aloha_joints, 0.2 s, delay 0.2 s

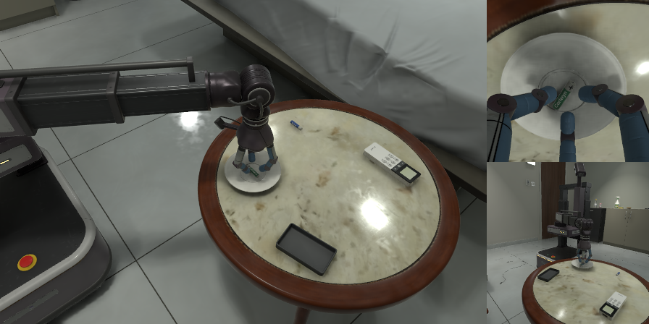R joints -57 154 154 0 -90 -32, 461 626 453, 0 0 -100, 2 100 0, 30, tips 0 -23 146, 20 11 146, -20 11 146. Torso joints 219. Camera 901 212 1151, -50 43 -75, 65 76 1
[-0.990, 0.154, 0.154, -0.001, -1.566, -0.562, 0.21, 0.000, -0.023, 0.146, 0.020, 0.011, 0.146, -0.020, 0.011, 0.146, 0.219]

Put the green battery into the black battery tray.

[-0.991, 0.154, 0.154, -0.001, -1.565, -0.562, 0.21, 0.000, -0.023, 0.146, 0.020, 0.011, 0.146, -0.020, 0.011, 0.146, 0.212]
